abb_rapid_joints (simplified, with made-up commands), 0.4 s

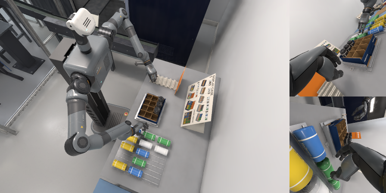R joints 52 81 -96 120 146 12 -129, 464 -223 81, 65 -6 -76, 9 100 1, 50, tips 17 13 124, 27 80 125, 6 80 125, -13 40 67. L joints -10 85 -33 129 111 1 -54, 413 228 129, 30 -29 -91, -65 63 -42, 20, tips 17 -29 123, 25 -65 124, 6 -65 124, -13 -40 66. Torso joints 806. Base. Camera 535 -560 1275, -11 47 -88, 97 26 2
T_ROB_R: MoveAbsJ [52.0,81.4,-95.7,119.8,146.3,12.4,-128.6], v10, fine, tool0;
T_ROB_R: g_MoveTo 50.3;
T_ROB_R: Set_thumb [17.0,13.3,123.5];
T_ROB_R: Set_index [26.6,80.2,124.6];
T_ROB_R: Set_middle [5.6,80.1,124.6];
T_ROB_R: Set_ring [-13.1,40.3,66.7];
T_ROB_L: MoveAbsJ [-10.4,85.2,-33.0,128.8,110.5,1.4,-53.6], v10, fine, tool0;
T_ROB_L: g_MoveTo 19.6;
T_ROB_L: Set_thumb [16.9,-28.7,123.2];
T_ROB_L: Set_index [25.2,-64.9,124.0];
T_ROB_L: Set_middle [5.6,-64.8,124.5];
T_ROB_L: Set_ring [-13.1,-40.5,66.4];
Set_torso [806.0];
Set_base [0.0,0.0,0.0];

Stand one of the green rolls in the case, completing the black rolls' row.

T_ROB_R: MoveAbsJ [51.9,79.7,-96.1,117.8,146.5,12.6,-128.3], v20, fine, tool0;
T_ROB_R: Set_thumb [17.0,12.9,123.5];
T_ROB_R: Set_index [26.3,80.1,124.7];
T_ROB_R: Set_middle [5.6,79.7,124.5];
T_ROB_R: Set_ring [-13.2,40.4,66.2];
T_ROB_L: MoveAbsJ [-10.2,85.2,-33.1,128.7,110.6,1.3,-53.6], v10, fine, tool0;
T_ROB_L: Set_thumb [17.0,-28.7,123.2];
T_ROB_L: Set_index [25.0,-64.9,124.0];
T_ROB_L: Set_ring [-13.2,-40.6,66.4];
